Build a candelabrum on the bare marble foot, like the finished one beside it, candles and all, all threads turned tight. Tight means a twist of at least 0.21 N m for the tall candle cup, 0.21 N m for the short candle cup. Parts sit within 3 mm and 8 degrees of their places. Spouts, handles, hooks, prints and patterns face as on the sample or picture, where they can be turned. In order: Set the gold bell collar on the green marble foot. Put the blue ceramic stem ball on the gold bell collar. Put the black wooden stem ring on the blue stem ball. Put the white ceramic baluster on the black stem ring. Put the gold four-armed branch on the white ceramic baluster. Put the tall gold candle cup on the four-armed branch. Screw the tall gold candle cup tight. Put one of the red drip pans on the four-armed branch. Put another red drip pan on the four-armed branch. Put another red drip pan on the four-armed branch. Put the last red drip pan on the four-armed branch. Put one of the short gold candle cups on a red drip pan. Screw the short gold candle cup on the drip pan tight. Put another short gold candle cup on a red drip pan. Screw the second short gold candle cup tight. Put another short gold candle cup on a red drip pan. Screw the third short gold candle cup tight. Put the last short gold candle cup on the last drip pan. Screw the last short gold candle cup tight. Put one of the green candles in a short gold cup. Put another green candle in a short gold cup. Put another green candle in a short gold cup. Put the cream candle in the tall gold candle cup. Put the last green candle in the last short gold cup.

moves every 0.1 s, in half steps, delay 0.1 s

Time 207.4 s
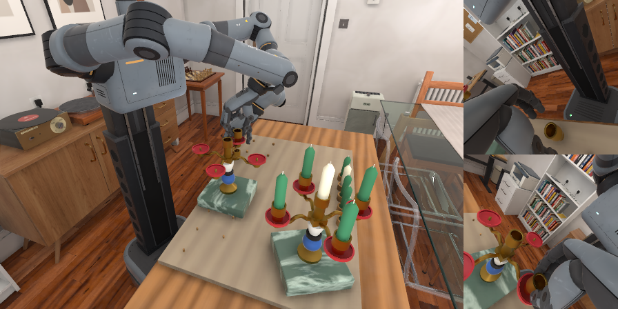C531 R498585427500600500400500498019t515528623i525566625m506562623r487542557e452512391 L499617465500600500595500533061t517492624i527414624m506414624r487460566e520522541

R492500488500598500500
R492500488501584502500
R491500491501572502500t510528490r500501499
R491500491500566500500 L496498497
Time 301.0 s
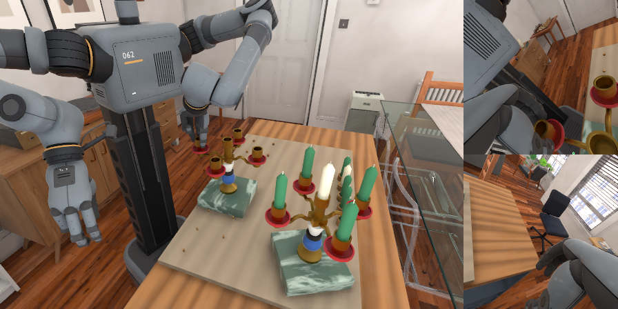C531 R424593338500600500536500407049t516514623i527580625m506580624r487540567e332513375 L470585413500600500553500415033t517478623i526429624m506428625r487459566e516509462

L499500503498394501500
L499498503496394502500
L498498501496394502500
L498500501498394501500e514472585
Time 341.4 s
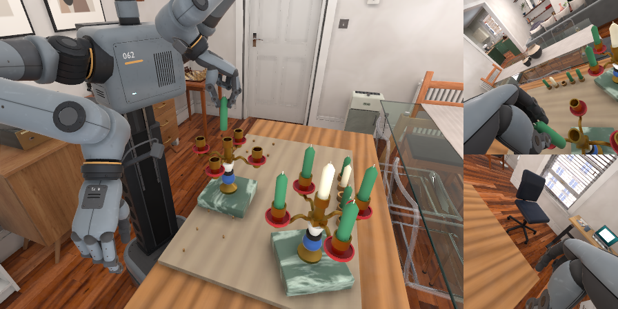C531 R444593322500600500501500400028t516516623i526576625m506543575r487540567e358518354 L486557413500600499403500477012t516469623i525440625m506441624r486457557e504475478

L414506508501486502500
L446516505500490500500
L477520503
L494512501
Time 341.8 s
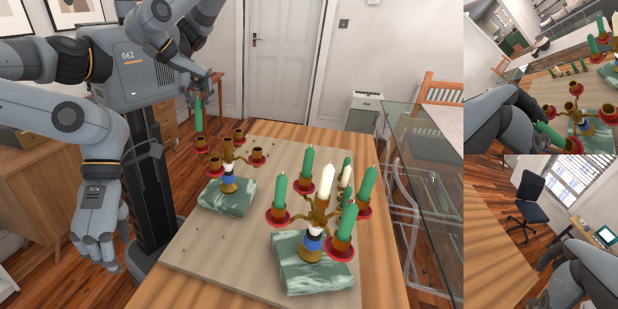C531 R444593322500600500501500400028t516516623i526576625m506543575r487540567e358518354 L470559414501600499405501468012t516469623i525440625m506441624r486457557e496474468

hold
L500498500501500502500
hold
hold
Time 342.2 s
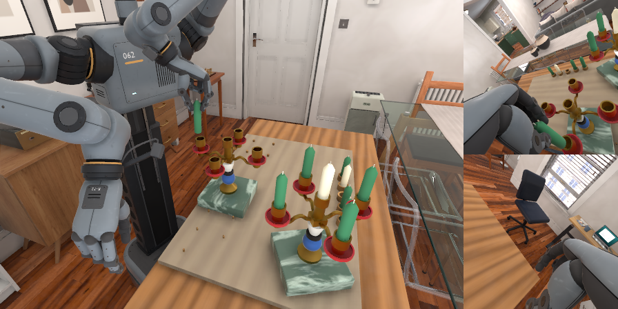C531 R444593322500600500501500400028t516516623i526576625m506543575r487540567e358518354 L470560414500600500405500468012t516469623i525440625m506441624r486457557e495474467

hold
L502508499498500496500
L502516499499500494500t504478492i499514495
L499516498500500491500
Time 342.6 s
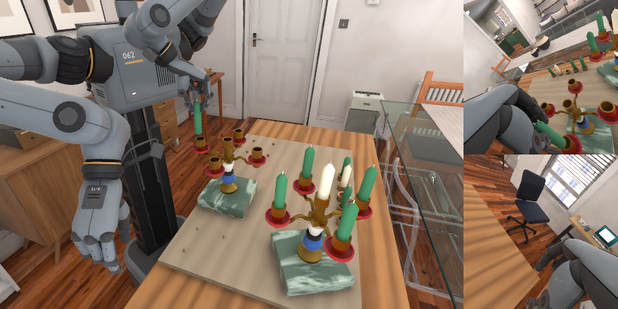C531 R444593322500600500501500400028t516516623i526576625m506543575r487540567e358518354 L470561414502600499405501468012t516469623i525440625m506441624r486457557e495474467

L499514498501500493500
L499508498500500496500
hold
hold
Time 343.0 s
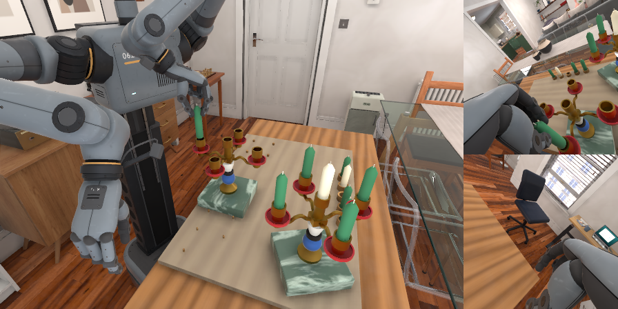C531 R444593322500600500501500400028t516516623i526576625m506543575r487540567e358518354 L470563413506600499406506468012t517469623i525440625m506441624r486457557e493475464

hold
hold
L498504501
L498508501
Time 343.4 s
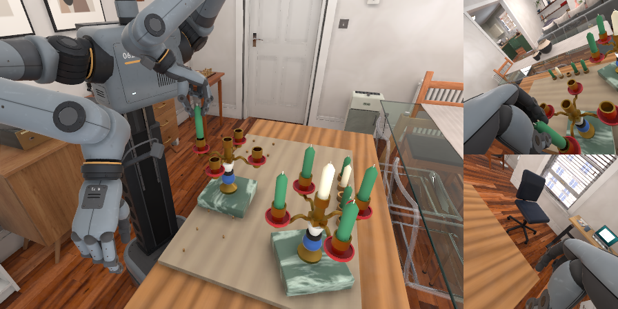C531 R444593322500600500501500400028t516516623i526576625m506543575r487540567e358518354 L470563414506600499406506468012t517469623i525440625m506441624r486457557e493475464

L501510502
L505508504
L503508505
L501510502
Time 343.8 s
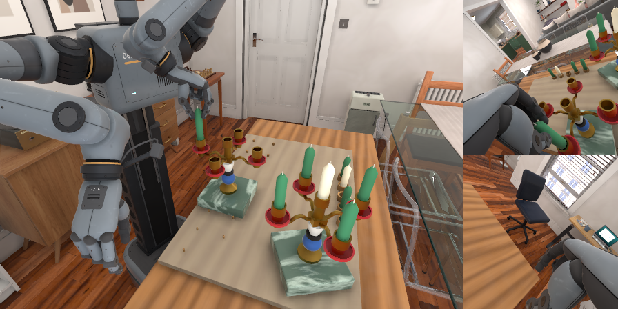C531 R444593322500600500501500400028t516516623i526576625m506543575r487540567e358518354 L471565414506600499406506468012t517469623i525440625m506441624r486457557e493476463

L500512500
L499514498
L500498500
hold
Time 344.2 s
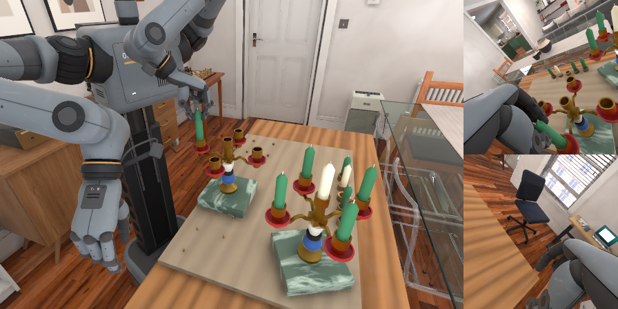C531 R444593322500600500501500400028t516516623i526576625m506543575r487540567e358518354 L470567414506600499406506468012t517468623i525440625m506441624r486457557e493476462

hold
hold
hold
hold
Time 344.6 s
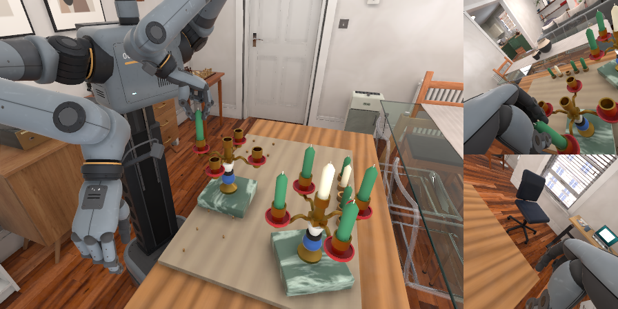C531 R444593322500600500501500400028t516516623i526576625m506543575r487540567e358518354 L470566414506600499406505468012t517468623i525440625m506441624r486457557e493476463

L500504500t505469487i498519492m500513494
L501512502t505467485i498520491m500515493
L501520502t505465484i498523490m500516492
L501528502
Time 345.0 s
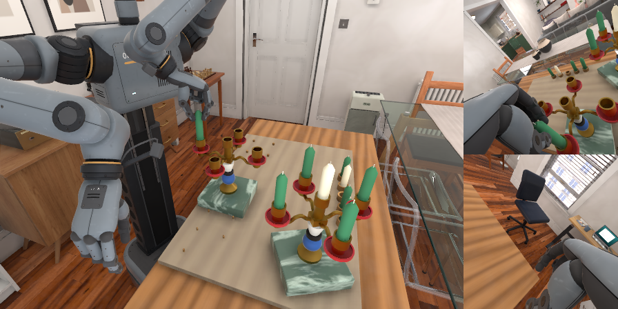C531 R444593322500600500501500400028t516516623i526576625m506543575r487540567e358518354 L470567414506600499406506467011t517468623i525440625m506441624r486457557e493477462

L502528499
L502526499
L501518502
L502516504t505465483i498521491m500517491
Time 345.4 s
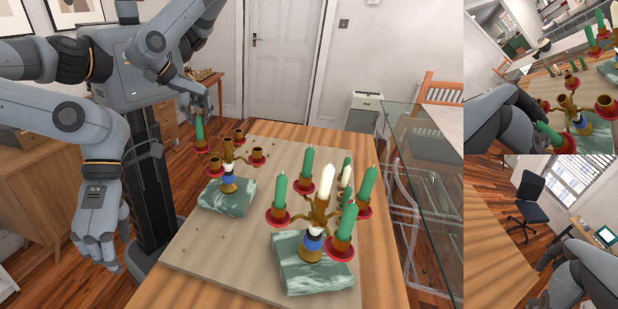C531 R444593322500600500501500400028t516516623i526576625m506543575r487540567e358518354 L470570414506600499406506467011t516468623i525440625m506441624r486457557e493478460

hold
hold
L504520503
L502522504
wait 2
L501510502t504473489i499516494m500513494
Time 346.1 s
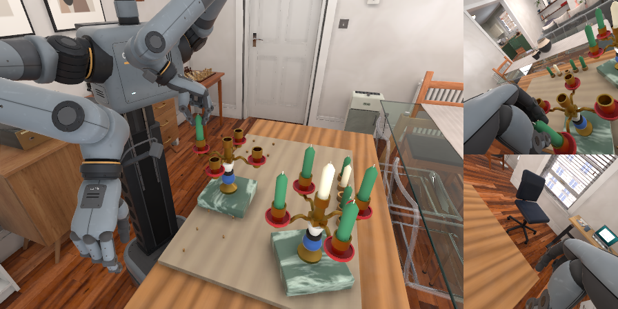C531 R444593322500600500501500400028t516516623i526576625m506543575r487540567e358518354 L470571414507600499406506467011t516468622i525440625m506441624r486457557e493478460

L501500502500500500500t501490497i500506498m500505498
L501498502t500501500i500499500m500499500
Lt500501500
Lt500501500i500498500m500498500
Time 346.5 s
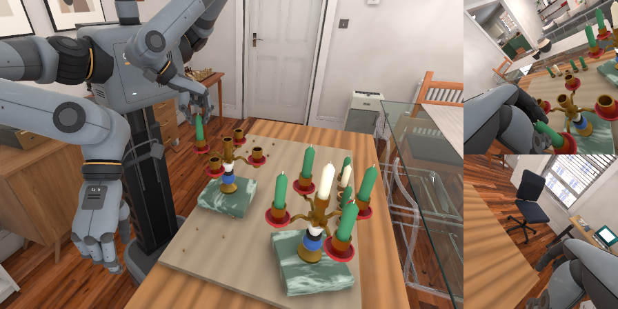C531 R444593322500600500501500400028t516516623i526576625m506543575r487540567e358518354 L470570414507600499406506467014t516470623i525439625m506440624r486457557e493478461

Lt500501500i500498500m500498500
L500500500t500505500i501493500m500494500r500501501
L500496500t500511500i501487499m500487500r500501505
L500474500t500515500i502484499m500484500r500503507
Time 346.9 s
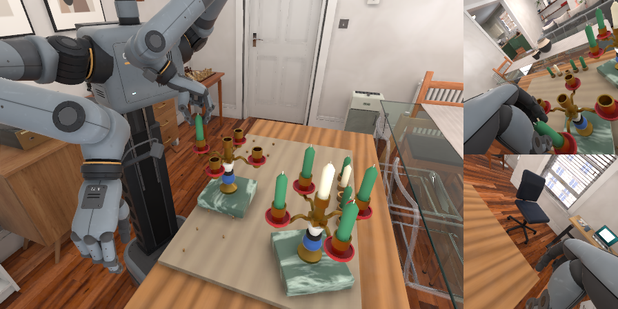C531 R444593322500600500501500400028t516516623i526576625m506543575r487540567e358518354 L470570414507600499406506467022t516473623i525434625m506436624r486457557e493478461

L506454499t500513501i501486500m500485501r500502507
L538458494500502500500i501492500r500501505
L574472487500504500500r500500503
L596488480501504502500r500500502e536502540
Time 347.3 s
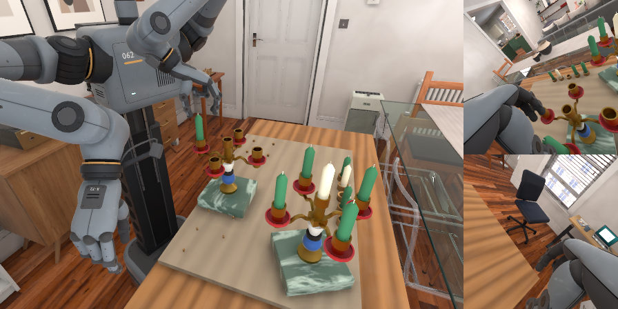C531 R444593322501600500501500400028t516516623i526576625m506543575r487540567e358518354 L476562413507600498405506468052t516488624i527419624m506419625r487460565e495476465

L605498478501504502500e534506536
L606500479500504500500
L603498481500504500500
L603498486500504500500
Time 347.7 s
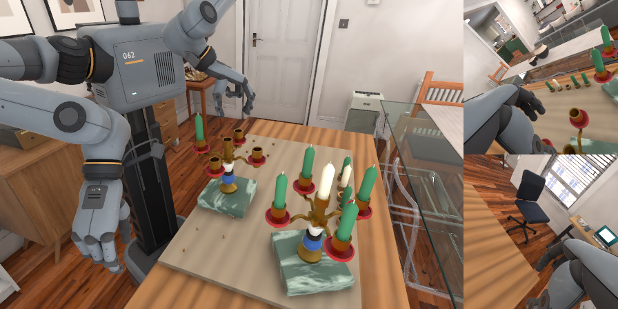C531 R444593322500600500501500400028t516516623i526576625m506543575r487540567e358518354 L498561408505600499404505471053t516488624i527418624m506419625r487460567e503477474

L605498489498506501500
L607500495
L608500501500504500500
L606500506500506500500e521512532
